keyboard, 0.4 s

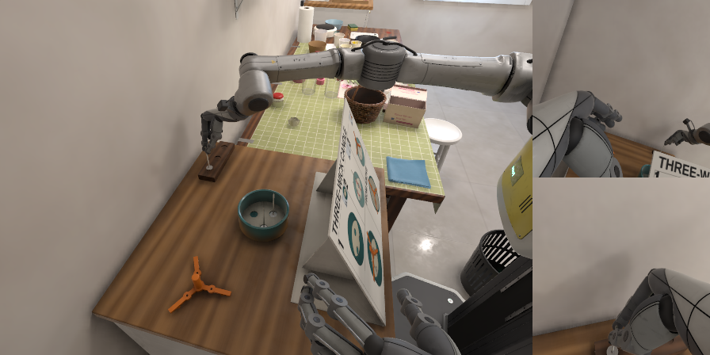R -179 491 635, -34 89 -30, -66 0 75, 0, tips 17 39 135, 18 55 135, 7 47 79, -11 43 70. L 110 321 137, -12 44 89, 98 19 4, 104, tips 9 10 133, 25 -112 135, 6 -113 135, -11 -113 131. Base. Camera 599, -1 70 72, 100 1 0

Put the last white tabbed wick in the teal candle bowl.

R> d38 r40 s57 q13
